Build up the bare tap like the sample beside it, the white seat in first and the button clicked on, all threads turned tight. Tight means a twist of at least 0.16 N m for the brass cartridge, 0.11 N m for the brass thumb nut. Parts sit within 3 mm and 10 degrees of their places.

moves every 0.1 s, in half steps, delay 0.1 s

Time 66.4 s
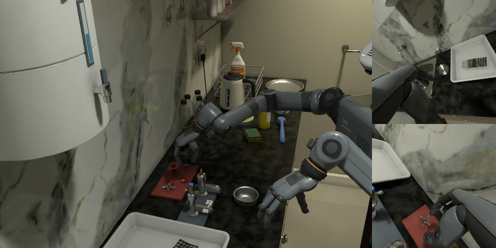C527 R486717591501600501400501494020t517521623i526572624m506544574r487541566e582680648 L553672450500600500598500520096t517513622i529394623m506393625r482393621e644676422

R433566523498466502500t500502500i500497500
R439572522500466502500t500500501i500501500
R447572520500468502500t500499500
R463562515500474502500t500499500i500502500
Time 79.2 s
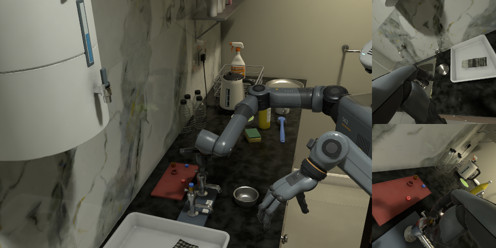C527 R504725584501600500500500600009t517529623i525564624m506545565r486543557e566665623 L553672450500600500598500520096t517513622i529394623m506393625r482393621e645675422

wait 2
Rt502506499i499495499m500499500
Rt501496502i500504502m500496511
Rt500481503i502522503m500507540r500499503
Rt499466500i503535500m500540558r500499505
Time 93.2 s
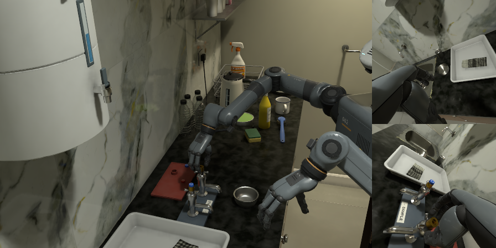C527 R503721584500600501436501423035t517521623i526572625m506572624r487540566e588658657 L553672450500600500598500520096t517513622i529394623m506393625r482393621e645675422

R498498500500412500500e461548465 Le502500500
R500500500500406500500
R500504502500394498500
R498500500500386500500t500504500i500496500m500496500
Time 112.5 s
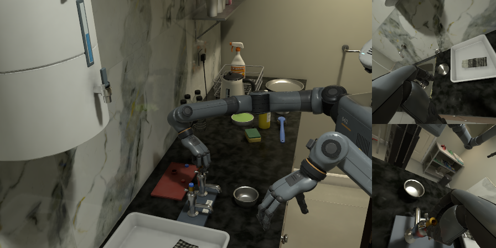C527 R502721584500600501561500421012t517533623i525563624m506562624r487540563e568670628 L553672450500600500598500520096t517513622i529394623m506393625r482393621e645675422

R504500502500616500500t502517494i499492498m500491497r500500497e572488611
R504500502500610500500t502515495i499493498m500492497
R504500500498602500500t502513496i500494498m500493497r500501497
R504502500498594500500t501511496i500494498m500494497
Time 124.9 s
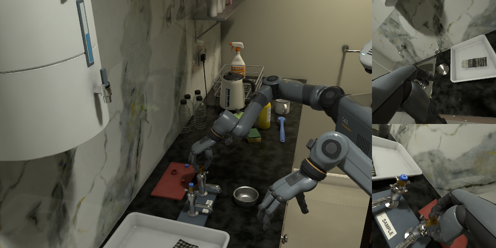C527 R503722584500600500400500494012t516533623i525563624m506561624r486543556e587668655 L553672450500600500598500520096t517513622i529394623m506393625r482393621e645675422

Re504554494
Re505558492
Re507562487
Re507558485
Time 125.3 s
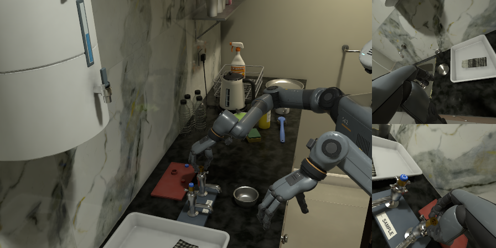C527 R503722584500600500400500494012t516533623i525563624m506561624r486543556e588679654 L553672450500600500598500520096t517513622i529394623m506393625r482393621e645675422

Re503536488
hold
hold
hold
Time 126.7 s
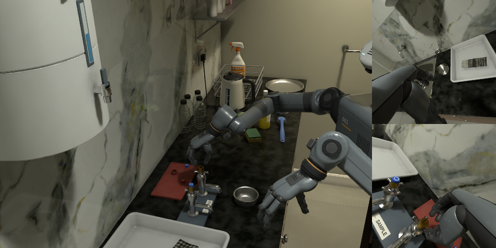C527 R501717588500600500400500497026t516526623i526570625m506568624r487541559e589685653 L553672450500600500598500520096t517513622i529394623m506393625r482393621e645675422

R474524586500508500500r500500504
R474534588500508500500r500500503
R474540586500508500500
R474542584500508502500
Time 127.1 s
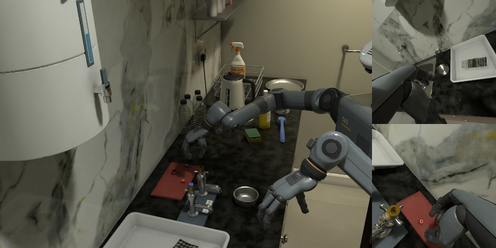C527 R496722607501600500400501504027t517525623i526569625m506569624r487540565e595683658 L553672450500600500598500520096t517513622i529394623m506393625r482393621e645675422

R476544582500508502500
R476546580500508500500e511500507
R477548576500508500500
R479546570500508502500
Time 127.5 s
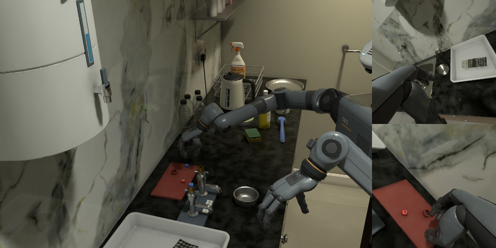C527 R491732625501600500400501509027t517525623i525569625m506569624r487540566e598684661 L553672450500600500598500520096t517513622i529394623m506393625r482393621e645675422

R486540551500506502500
R490530533500506500500
R495516516
hold
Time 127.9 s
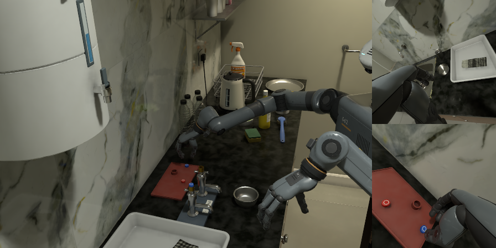C527 R487740637500600500401500515027t517525623i525569625m506569624r487540566e599686660 L553672450500600500598500520096t517513622i529394623m506393625r482393621e645675422

hold
hold
R500526500
R498550500502500502500
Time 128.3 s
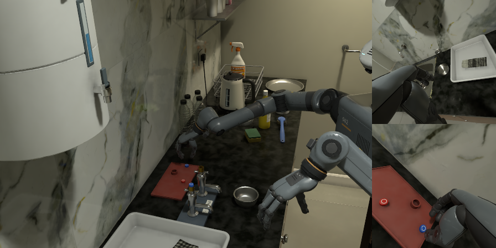C527 R487741638500600500401500515027t517525623i525569625m506569624r487540566e598686660 L553672450500600500598500520096t517513622i529394623m506393625r482393621e645675422

R498552500
R498538500
R500526500500500500500
R502516498
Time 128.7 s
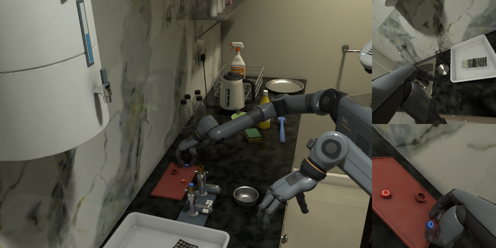C527 R487752638500600501401500515027t517525623i525569625m506569624r487540566e598691658 L553672450500600500598500520096t517513622i529394623m506393625r482393621e645675422

R500506500
hold
hold
hold
Rt500504500i500495500m500495500
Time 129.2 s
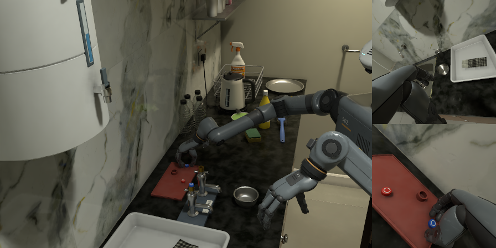C527 R487753638500600501401500515027t517525623i525569625m506569624r487540566e598692657 L553672450500600500598500520096t517513622i529394623m506393625r482393621e645675422

Rt500510500i499489500m500489500
Rt500508500i499492500m500492500
Rt500503499i500499499m500499499
Rt501507499i500498499m500498499r500500498
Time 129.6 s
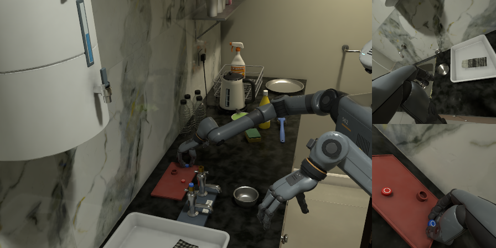C527 R487753638500600501401500515012t517532623i525561625m506561625r487540566e598692657 L553672450500600500598500520096t517513622i529394623m506393625r482393621e645675422

Rt501509497i500496498m500497498r500500497
R502496498
R503486492i500495499m500496499r500500497
R507476481r500500497
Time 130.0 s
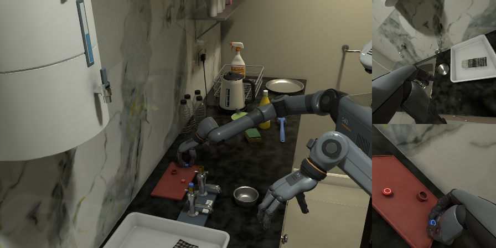C527 R487752637500600501401500515010t517534622i525561624m506561624r487540564e598692657 L553672450500600500598500520096t517513622i529394623m506393625r482393621e645675422

R510464469
R515452455r500500497
R519440436
R523432426e490478503
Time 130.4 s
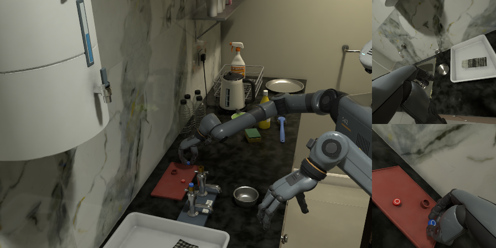C527 R489744629499600501401499515010t517534622i525561624m506560624r487540560e599690659 L553672450500600500598500520096t517513622i529394623m506393625r482393621e645675422

R524428422r500501498
R524432420
R524436418
R524438418r500501499
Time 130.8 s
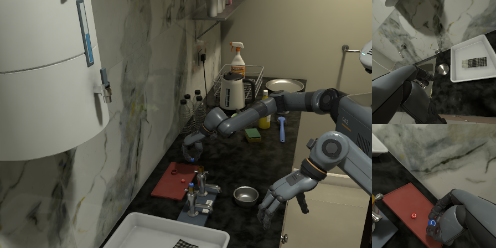C527 R495728612499600501401499515010t517534622i525561624m506560624r487541558e596687658 L553672450500600500598500520096t517513622i529394623m506393625r482393621e645675422

R526438416
R526446416
R524458416m500496498r500501499
R521478428
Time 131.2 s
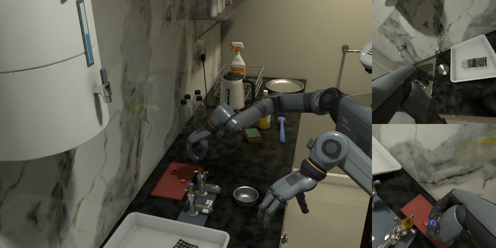C527 R500716593499600501401499515010t517534622i525561624m506560624r487542557e590686653 L553672450500600499598500520096t517513622i529394623m506393625r482393621e645675422

R514500449
R508516471
R503518488e498502496
R502516496
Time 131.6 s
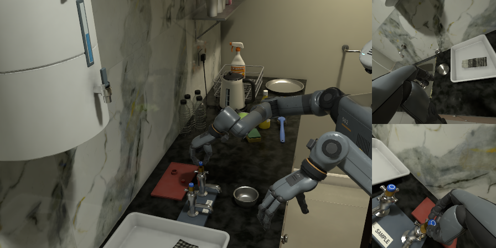C527 R503716583499600501401499515010t517534622i525560624m506560624r486543556e585688647 L553672450500600500598500520096t517513622i529394623m506393625r482393621e645675422

hold
hold
hold
R502500502
R502500504500500498500
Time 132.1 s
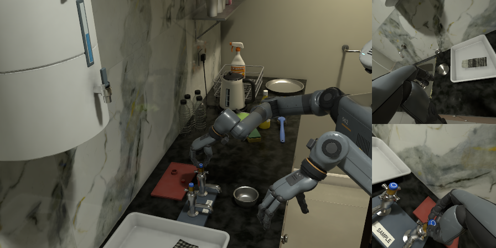C527 R503717583500600501401499515010t517534622i525560624m506560624r486543556e585688648 L553672450500600500598500520096t517513622i529394623m506393625r482393621e645675422

R500502504
R500504502
R500506500
R500506500
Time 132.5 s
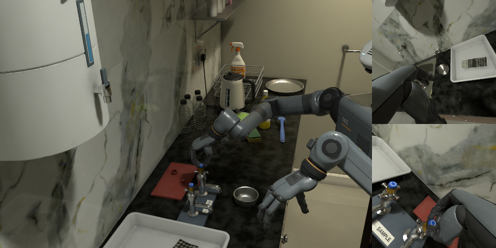C527 R503718583500600500401500515010t517534622i525560624m506560624r486543556e585688648 L553672450500600500598500520096t517513622i529394623m506393625r482393621e645675422

R500506500
R500500500
Rt499507499
hold
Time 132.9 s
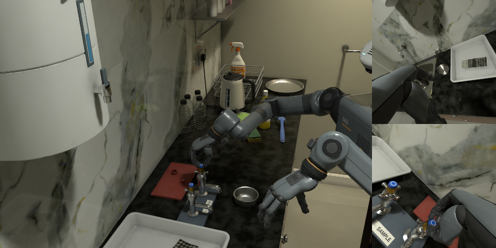C527 R503718583500600500401500515010t517534622i525560624m506560624r486543556e585688648 L554672450500600500598500520096t517513622i529394623m506393625r482393621e645675422

hold
hold
hold
hold
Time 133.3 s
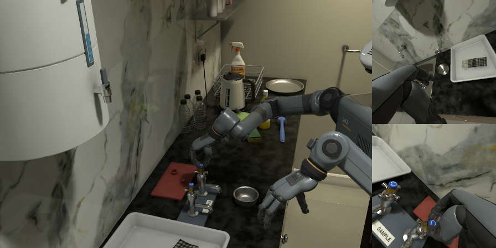C527 R503718583500600500401500515010t516534623i525560624m506560624r486543556e585688648 L554672450500600500598500520096t517513622i529394623m506393625r482393621e645675422

R498502500
hold
hold
R500498498t502508498
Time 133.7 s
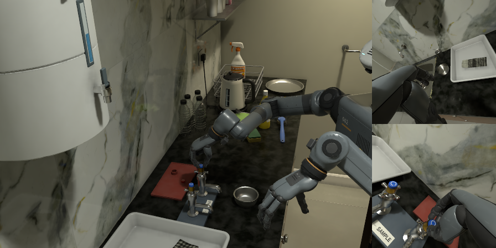C527 R503718583501600500401501515010t516534623i525560624m506560624r486543556e585689648 L553672450500600500598500520096t517513622i529394623m506393625r482393621e645675422

R502498498t502509498i500495499
R504500500
hold
R502502502
